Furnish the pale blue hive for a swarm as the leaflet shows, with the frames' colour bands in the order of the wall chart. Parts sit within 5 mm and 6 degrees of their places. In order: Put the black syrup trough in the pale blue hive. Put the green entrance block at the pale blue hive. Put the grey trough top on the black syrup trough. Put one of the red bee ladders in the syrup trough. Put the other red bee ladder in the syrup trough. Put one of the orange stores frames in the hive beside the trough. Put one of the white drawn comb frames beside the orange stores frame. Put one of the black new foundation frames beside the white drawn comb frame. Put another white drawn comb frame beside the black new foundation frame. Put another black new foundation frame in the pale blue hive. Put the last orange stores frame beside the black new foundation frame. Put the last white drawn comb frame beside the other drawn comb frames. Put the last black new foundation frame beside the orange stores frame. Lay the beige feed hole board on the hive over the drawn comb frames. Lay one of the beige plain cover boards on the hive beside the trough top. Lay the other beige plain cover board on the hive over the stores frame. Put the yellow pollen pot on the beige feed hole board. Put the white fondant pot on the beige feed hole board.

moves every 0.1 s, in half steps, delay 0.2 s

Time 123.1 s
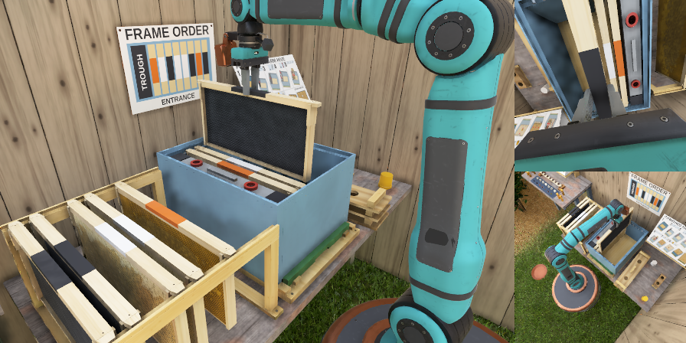C526 R494561499499600500434500425026

R500636496
R500636496
R502634497
R501624498
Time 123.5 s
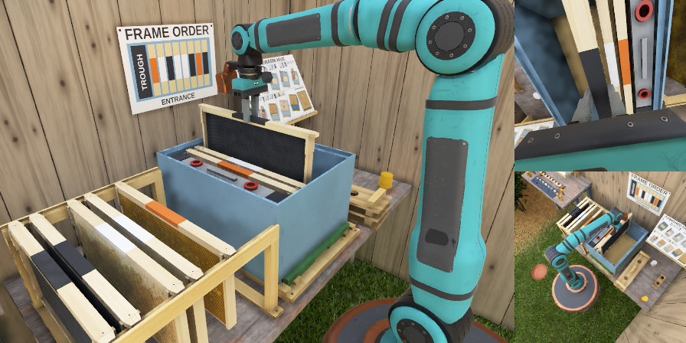C526 R494586498500600501435500424026

R501612498
R501592498
R500574496
R500552496
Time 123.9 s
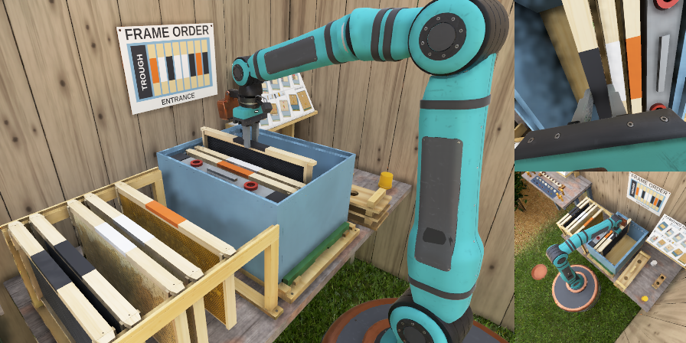C526 R494603499500600501435500424026

R499534495
R497520494
R495512493
R497508494
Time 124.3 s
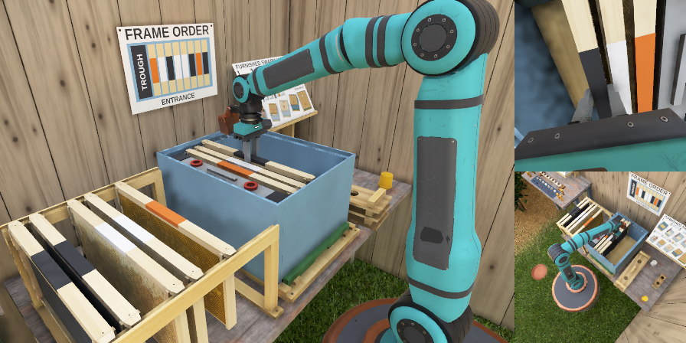C526 R494612498500600500435500424026

R500506496500500500510
R501502498500500500503
hold
hold
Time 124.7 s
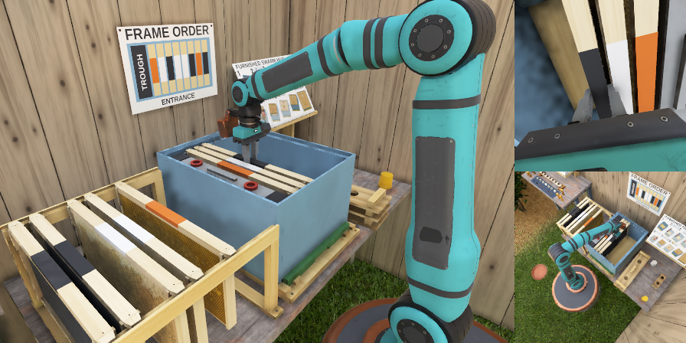C526 R493614498500600500434501425034

hold
R501498498
hold
hold
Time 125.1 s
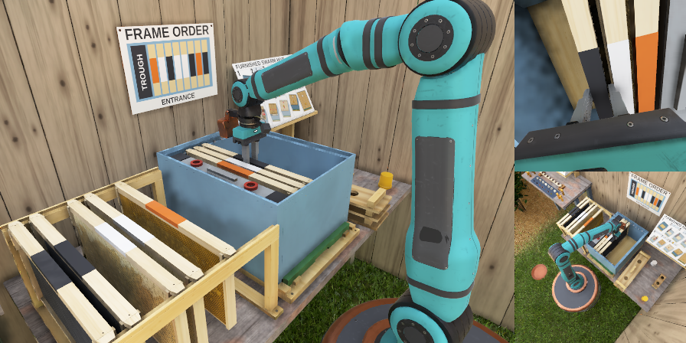C526 R493614498500600500434500424029

hold
hold
R501472498
R499444497
R497416494
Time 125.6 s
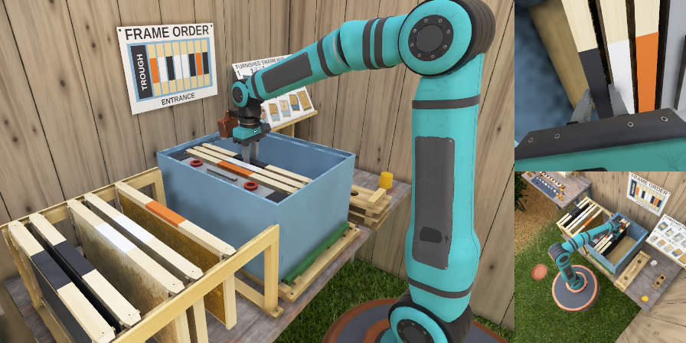C526 R493614498500600500434500424029

R489406482
R470424455
R448448426500500500505
R429474399
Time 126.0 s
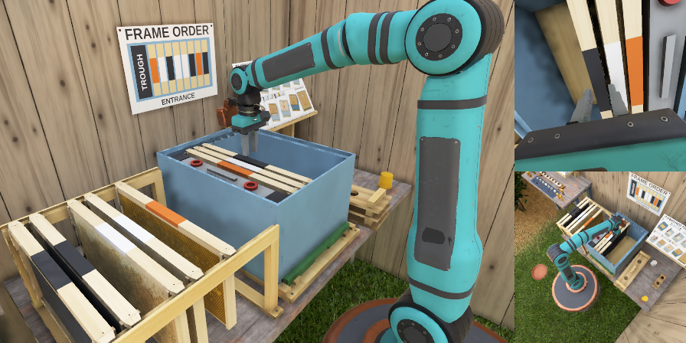C526 R492601496500600500434500425029

R416490385
R413500378
R411506375
R411508375
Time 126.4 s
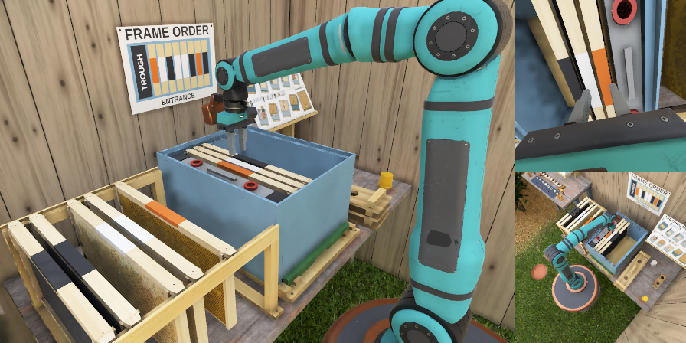C526 R480599480501600500434501425034

R411508375
R411506375
R411506375
R409504374
